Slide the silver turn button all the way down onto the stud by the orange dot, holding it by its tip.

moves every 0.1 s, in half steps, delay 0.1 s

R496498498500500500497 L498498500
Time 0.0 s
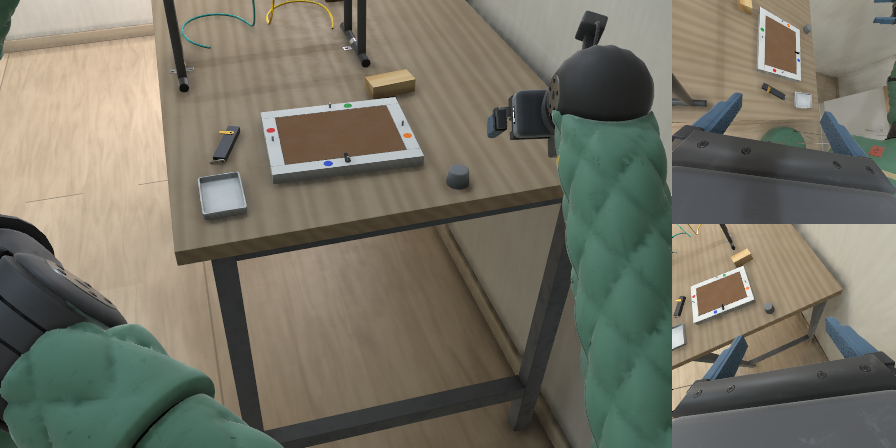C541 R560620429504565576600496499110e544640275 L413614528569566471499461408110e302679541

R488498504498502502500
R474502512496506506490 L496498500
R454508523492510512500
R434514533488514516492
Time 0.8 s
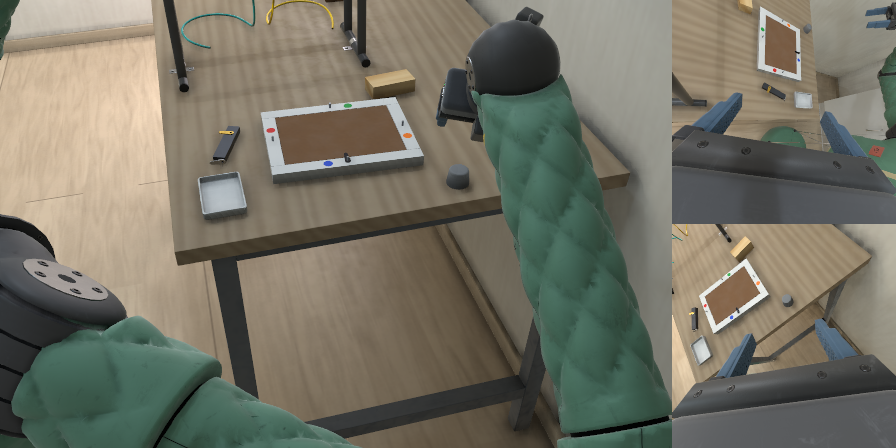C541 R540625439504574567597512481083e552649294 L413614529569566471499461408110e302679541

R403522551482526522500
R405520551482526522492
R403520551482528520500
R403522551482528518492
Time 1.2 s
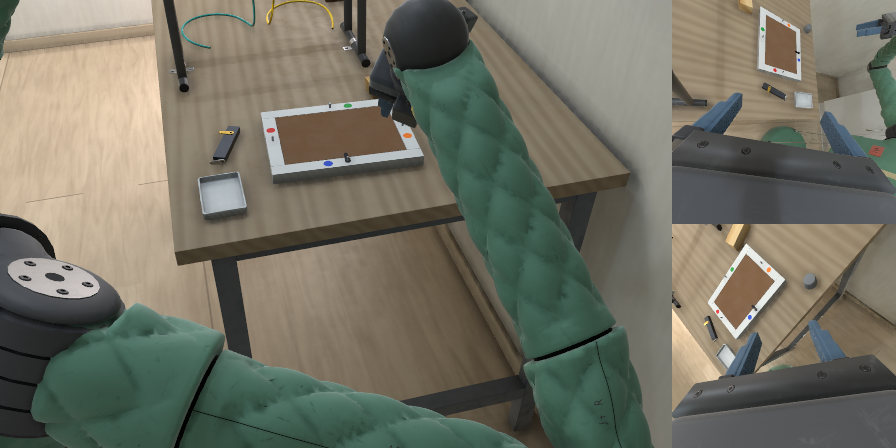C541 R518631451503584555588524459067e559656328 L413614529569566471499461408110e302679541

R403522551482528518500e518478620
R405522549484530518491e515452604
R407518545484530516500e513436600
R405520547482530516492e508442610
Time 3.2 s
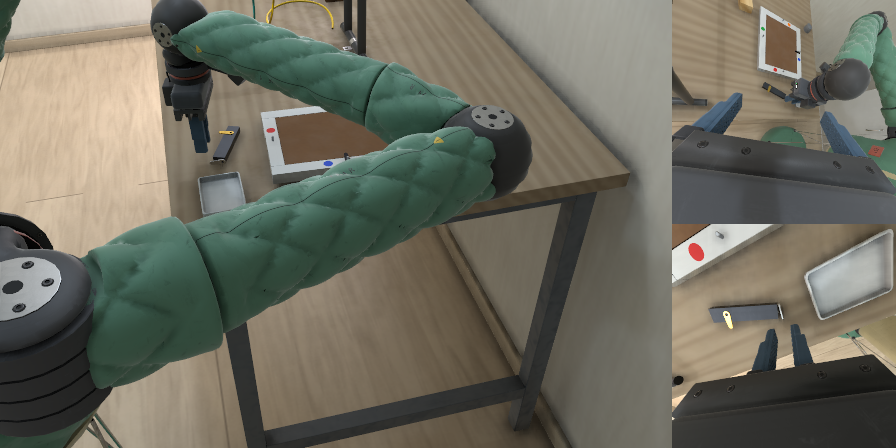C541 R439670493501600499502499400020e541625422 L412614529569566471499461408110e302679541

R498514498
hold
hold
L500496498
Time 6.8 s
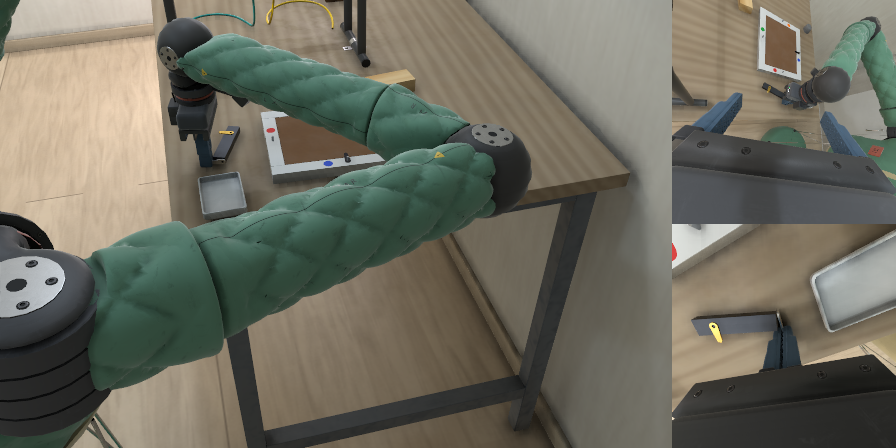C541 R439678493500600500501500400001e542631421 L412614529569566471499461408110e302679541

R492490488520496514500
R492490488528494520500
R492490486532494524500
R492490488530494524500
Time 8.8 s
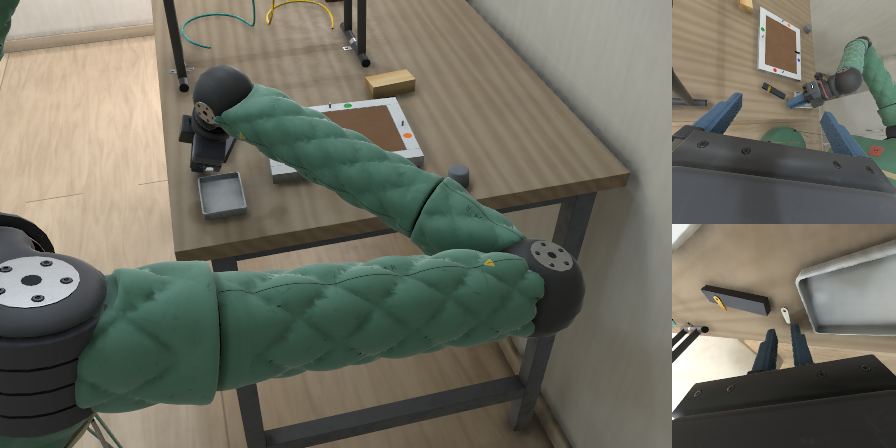C541 R436674489464584540499542409020e553650392 L412614529569566471499461408110e302679541

R504492500462510493500
R502494498460510493500
R502496498460508493500
R502496498464508494500
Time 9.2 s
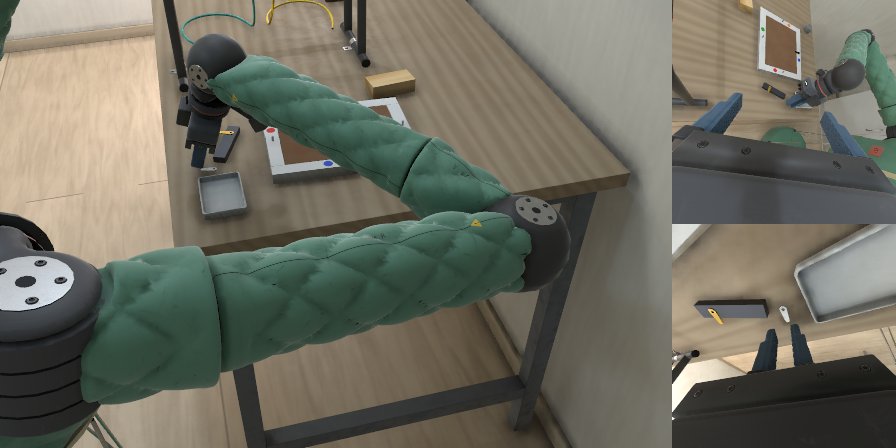C541 R436673490470593520495519402020e551644401 L412614529569566471499461408110e302679541

R504496498472508494500
R502498498480506496500
R500498498488502498500
hold
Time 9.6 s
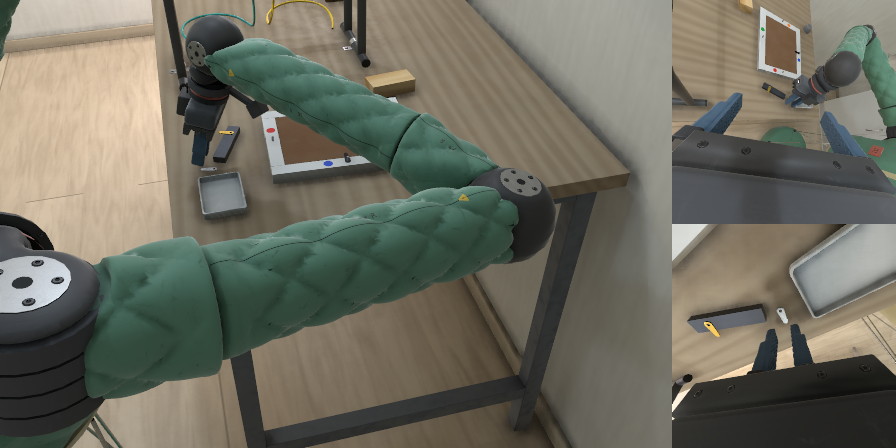C541 R437673490474596503491500400020e547639410 L412614529569566471499461408110e302679541

hold
R502504496502490500500
R500510494502482500500
R500514492500480498500
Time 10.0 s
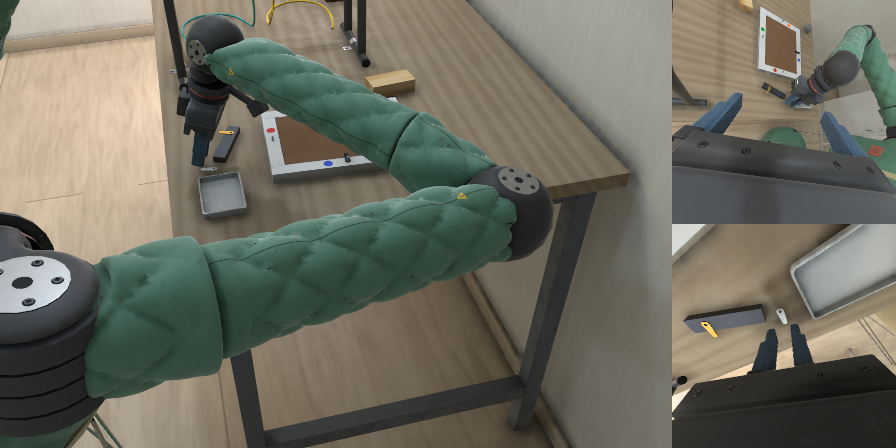C541 R437674489474597501497500400020e547640410 L412614529569566471499461408110e302679541

R500514492500482498500
R500514496
R500514496500496500500
R500508498
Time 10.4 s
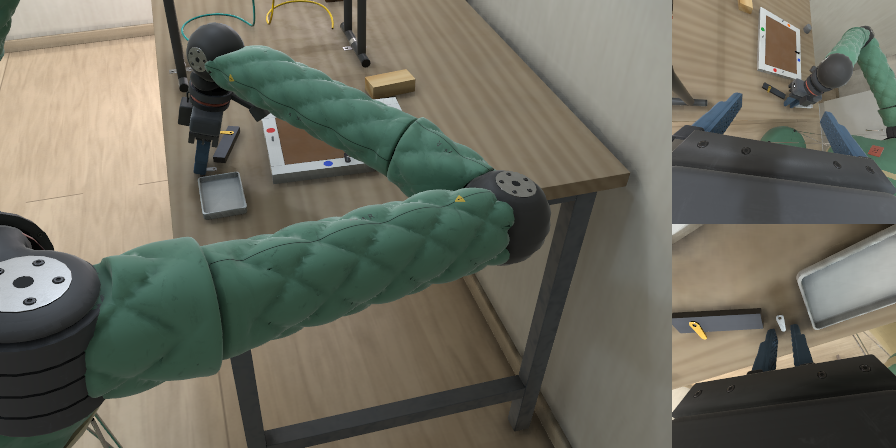C541 R437678489475597499505500400020e547642410 L412614529569566471499461408110e302679541

hold
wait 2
R500502498500500500488
hold
hold
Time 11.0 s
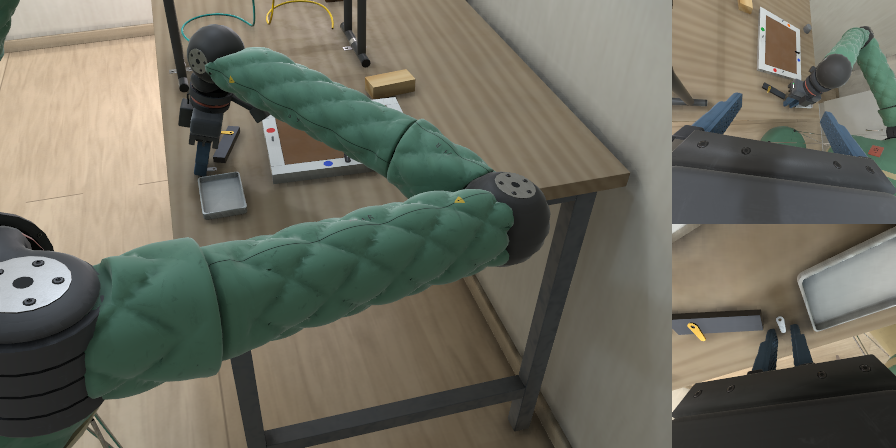C541 R437678489475597499506500400019e547642410 L412614529569566471499461408110e302679541

hold
hold
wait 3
R502484498
R506466500e502480502
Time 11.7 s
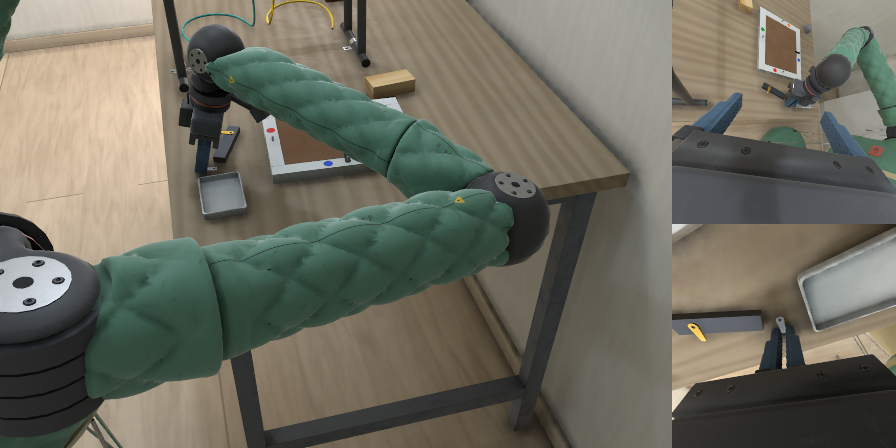C541 R437678489475597498506500400007e547642410 L412614529569566471499461408110e302679541

R514440502502506500497
R526424506502514500500
R550422513500524498500
R572434521500530498500
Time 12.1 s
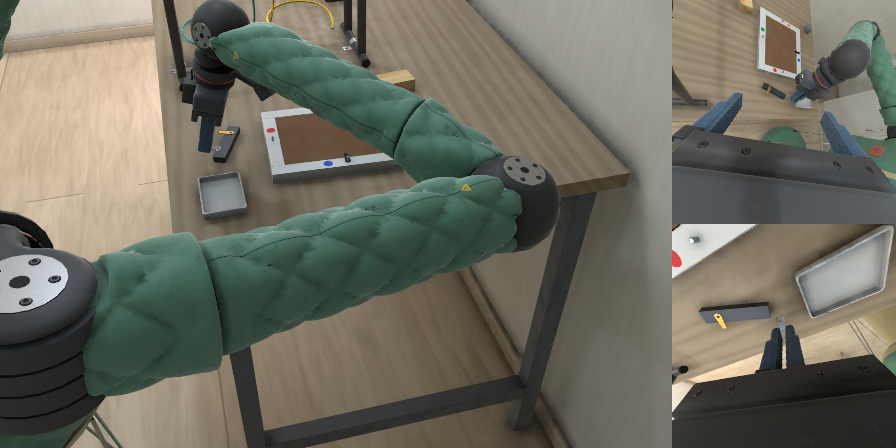C541 R441666490475597501499501400007e548635409 L412614529569566471499461408110e302679541

R588458529500534500500
R600478531500534500500
R604492531502534500500
R604494533502534498500
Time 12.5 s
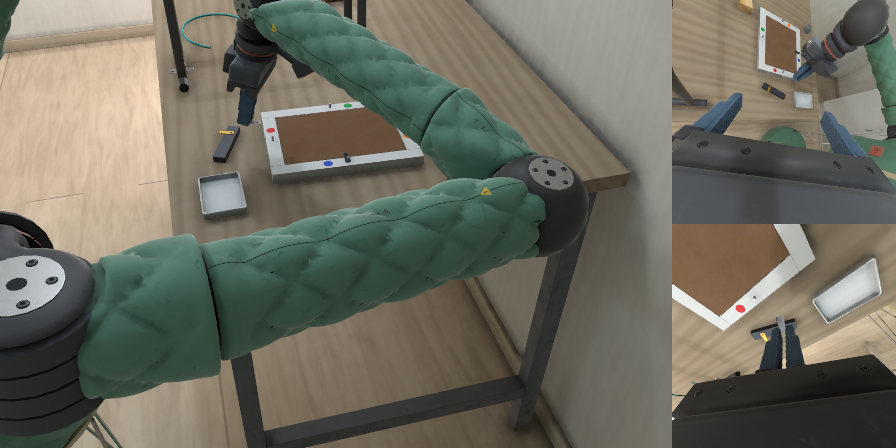C541 R463658498476597507472501404007e554629398 L412614529569566471499461408110e302679541

R606496533502536500500
R600498533502534500500
R604500533502534500500
R604498533502534502500
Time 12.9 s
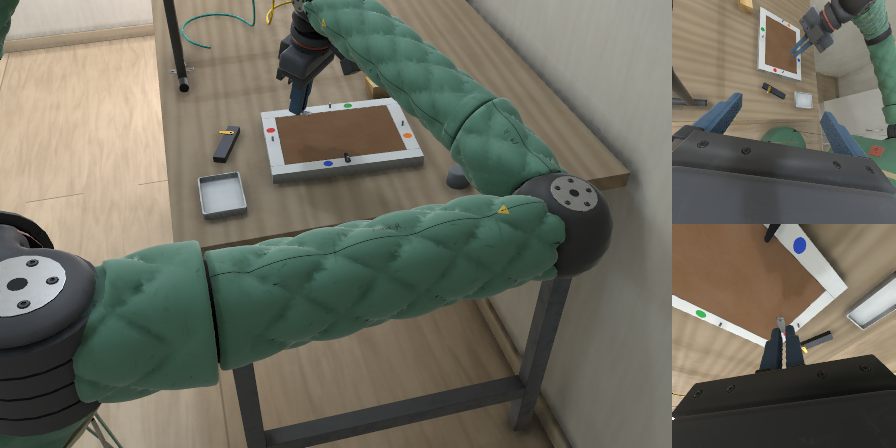C541 R481658504478597513452501412007e557629392 L412614529569566471499461408110e302679541

R604496531502534502500
R602498531502534502500
R602498533504534502500e504500488
R600500531504534504500e504500488
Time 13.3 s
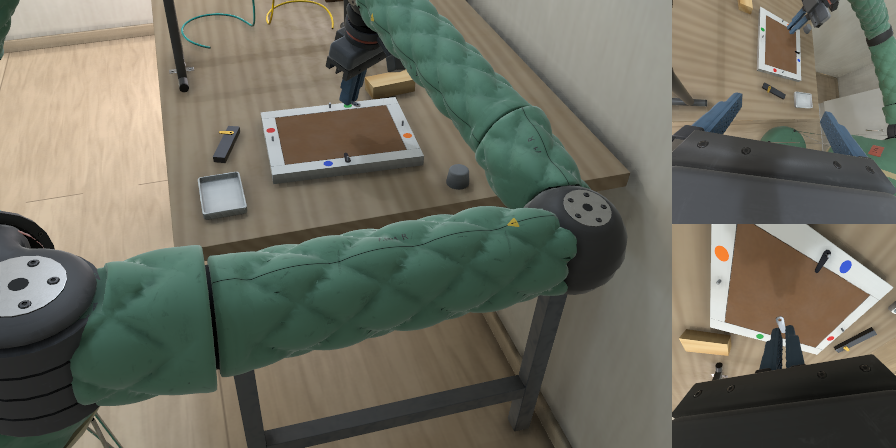C541 R506658513481596520430501429007e559628385 L412614529569566471499461408110e302679541

R588506527504530504500
R576514523502526502500
R548520513502514500500
R522522504502506500500
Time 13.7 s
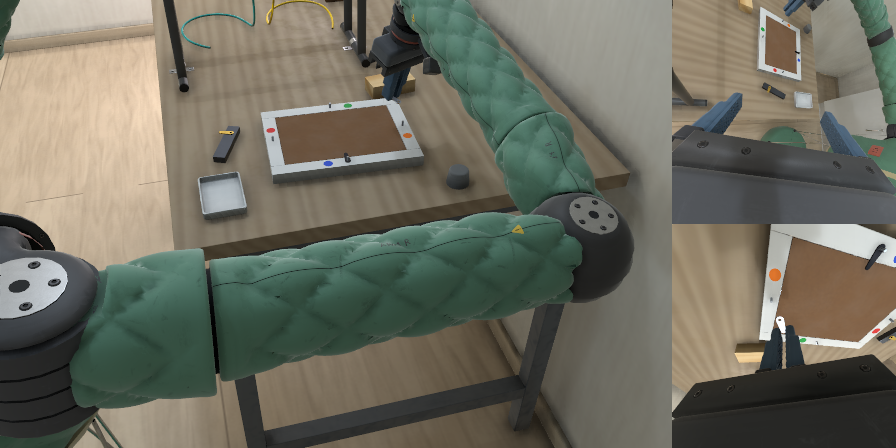C541 R521661518482595524418500442007e560629383 L412614529569566471499461408110e302679541

R508518500
R502510498
R500504498
R500504498
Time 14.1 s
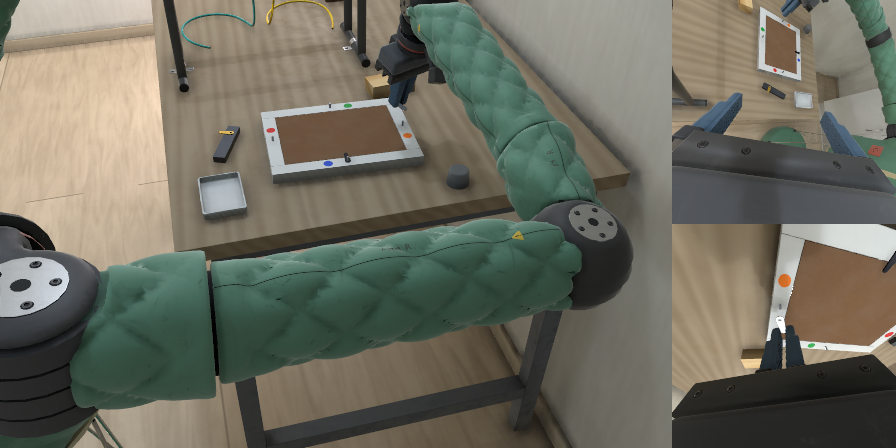C541 R522664518483595525418500443007e560631383 L412614529569566471499461408110e302679541

hold
hold
hold
R496504496
R496514498
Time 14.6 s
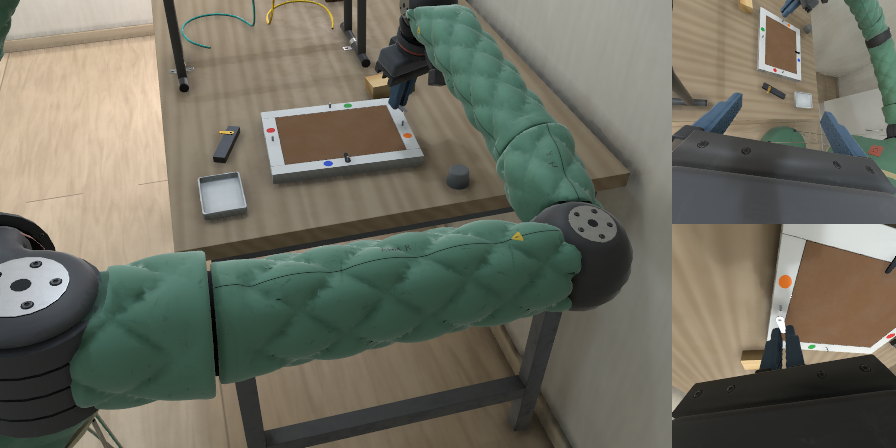C541 R522665519483595525418500443007e560632382 L412614529569566471499461408110e302679541

R496518498
R500516498
R500512498
R500508496
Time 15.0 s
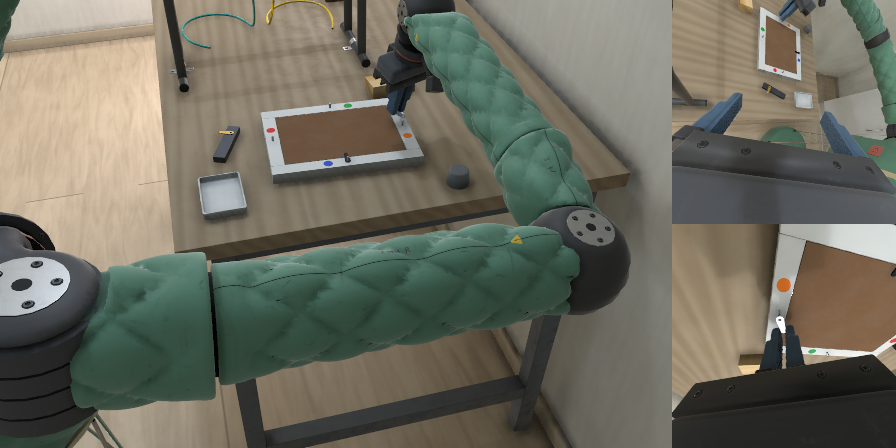C541 R522669519483595525418500443007e560633382 L412614529569566471499461408110e302679541

R500502496
hold
R500498498
R500498500
